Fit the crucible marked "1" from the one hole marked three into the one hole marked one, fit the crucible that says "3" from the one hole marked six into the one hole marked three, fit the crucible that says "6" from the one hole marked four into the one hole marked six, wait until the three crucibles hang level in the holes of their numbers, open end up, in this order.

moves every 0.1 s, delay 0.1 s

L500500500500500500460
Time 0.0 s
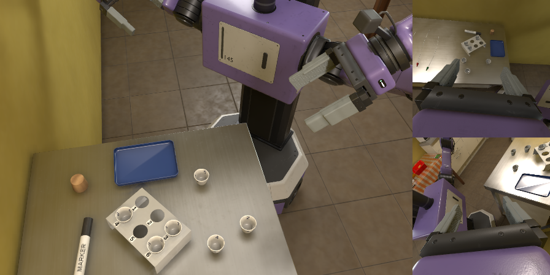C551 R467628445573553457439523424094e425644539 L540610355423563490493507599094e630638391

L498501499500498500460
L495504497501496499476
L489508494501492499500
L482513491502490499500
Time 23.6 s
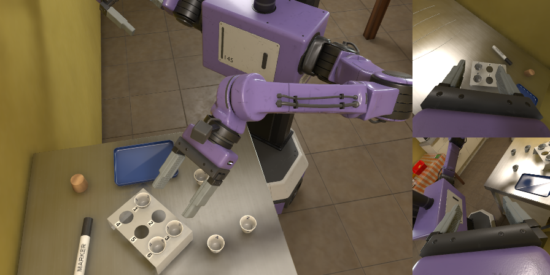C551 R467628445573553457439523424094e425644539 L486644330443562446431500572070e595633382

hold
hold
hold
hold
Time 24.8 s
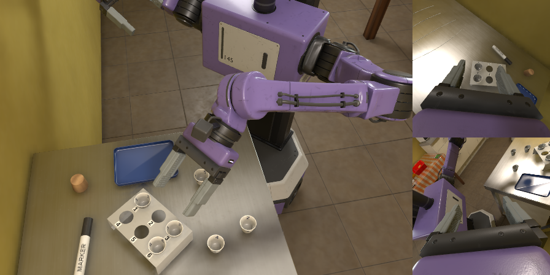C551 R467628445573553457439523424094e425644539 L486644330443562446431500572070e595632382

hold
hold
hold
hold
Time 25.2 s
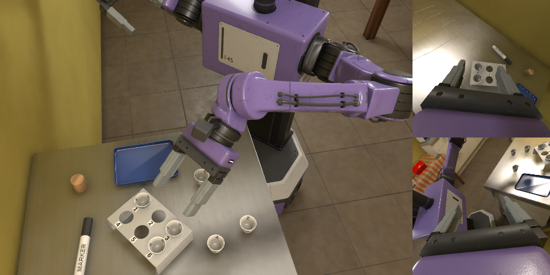C551 R467628445573553457439523424094e425644539 L486644330443562446431500572070e595632382

hold
hold
hold
hold
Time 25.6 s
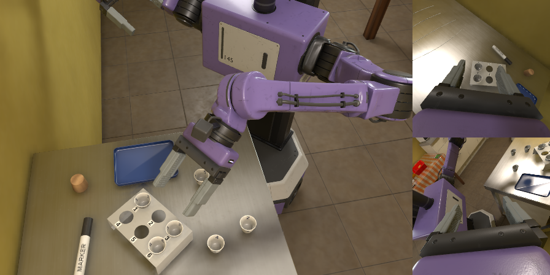C551 R467628445573553457439523424094e425644539 L486644330443562446431500572070e595632382

hold
hold
hold
hold
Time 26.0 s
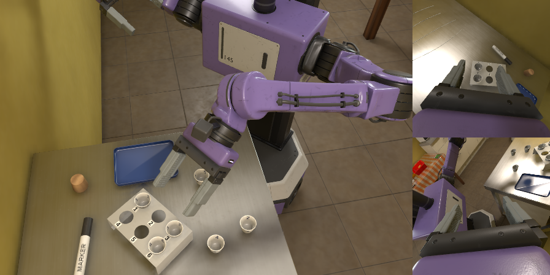C551 R467628445573553457439523424094e425644539 L486644330443562446431500572070e595632382

done
